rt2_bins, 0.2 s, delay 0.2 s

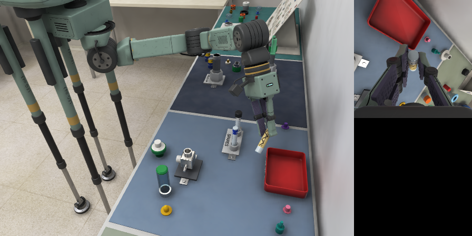R 873 -143 160, 37 -32 -88, 62 -62 48, 15. Camera 923 -732 654, -38 68 -62, 90 43 -7

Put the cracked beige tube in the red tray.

0 142 133 113 115 144 149 233
